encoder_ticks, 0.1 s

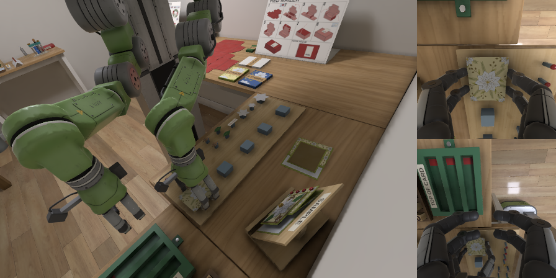R joints 41 -24 97 36 126 142 -96, 388 -455 909, 0 4 -100, -100 -1 0, 22, tips 18 -19 131, 18 19 130, -18 19 131, -18 -19 130. L joints -54 49 24 14 33 -105 86, 432 -292 837, 0 0 -100, -100 2 0, 67, tips 19 42 147, 18 -40 146, -18 -40 146, -18 42 147. Torso joints 680. Base. Camera 731 -429 1312, -60 43 -67, 70 69 -18
2511,1780,3146,2457,3480,3668,953,22,18,-19,131,18,19,130,-18,19,131,-18,-19,130,1431,2608,2320,2204,2426,853,3031,67,19,42,147,18,-40,146,-18,-40,146,-18,42,147,680,0,0,2048

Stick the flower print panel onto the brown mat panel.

2511,1781,3146,2456,3480,3668,953,22,18,-20,131,18,19,130,-18,19,130,-18,-19,130,1430,2623,2302,2202,2423,858,3018,62,18,39,147,18,-39,146,-18,-40,146,-18,39,147,680,0,0,2048
